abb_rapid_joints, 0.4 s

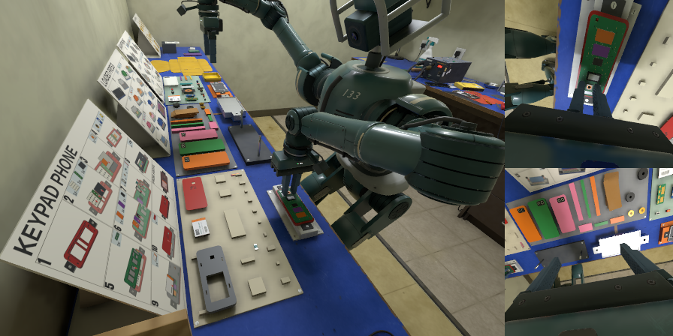R joints 152 49 -131 83 -55 105 -156, 433 -348 280, 0 0 -100, 0 -100 0, 110. L joints 117 45 -112 135 -78 75 -5, 308 146 37, 0 0 -100, 100 1 0, 16. Torso joints 246. Base. Camera 580 596 480, -27 -76 -59, -95 30 5
T_ROB_R: MoveAbsJ [151.6,48.6,-131.3,82.8,-55.0,104.6,-155.6], vmax, fine, tool0;
T_ROB_R: g_MoveTo 110.0;
T_ROB_L: MoveAbsJ [117.2,45.1,-112.1,134.7,-77.8,75.1,-4.9], vmax, fine, tool0;
T_ROB_L: g_MoveTo 15.7;
Set_torso [245.9];
Set_base [0.0,0.0,0.0];

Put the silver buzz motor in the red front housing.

T_ROB_L: MoveAbsJ [119.4,47.7,-112.9,132.7,-75.7,76.6,-10.6], vmax, fine, tool0;
